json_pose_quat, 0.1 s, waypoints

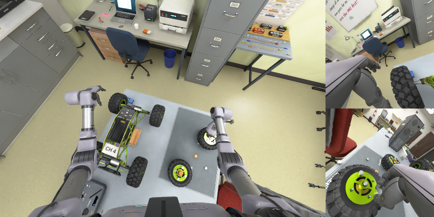R 337 -381 891, 1 1 -100, -87 50 -1, 10, tips 15 33 124, 21 59 125, 5 59 125, -12 42 56, -28 39 52. L 593 424 1073, 0 0 -100, -100 0 0, 96, tips 15 12 123, 26 -105 124, 5 -106 125, -16 -106 122, -40 -102 103. Base. Camera 216 -2 1773, 36 -1 -93, -4 -100 0
{"right": {"position": [0.337, -0.381, 0.891], "rotation": [0.010, -0.500, 0.866, 0.002], "gripper": 0.010, "thumb": [0.015, 0.033, 0.124], "index": [0.021, 0.059, 0.125], "middle": [0.005, 0.059, 0.125], "ring": [-0.012, 0.042, 0.056], "little": [-0.028, 0.039, 0.052]}, "left": {"position": [0.593, 0.424, 1.073], "rotation": [0.001, -0.707, 0.707, 0.000], "gripper": 0.096, "thumb": [0.015, 0.012, 0.123], "index": [0.026, -0.105, 0.124], "middle": [0.005, -0.106, 0.125], "ring": [-0.016, -0.106, 0.122], "little": [-0.040, -0.102, 0.103]}, "base": [0.000, 0.000, 0.000]}

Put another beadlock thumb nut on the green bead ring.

{"right": {"position": [0.343, -0.380, 0.889], "rotation": [-0.001, -0.566, 0.824, -0.001], "gripper": 0.000, "thumb": [0.017, 0.048, 0.119], "index": [0.021, 0.052, 0.122], "middle": [0.005, 0.052, 0.122], "ring": [-0.011, 0.042, 0.057], "little": [-0.027, 0.039, 0.052]}, "left": {"rotation": [0.000, -0.707, 0.707, 0.000]}}
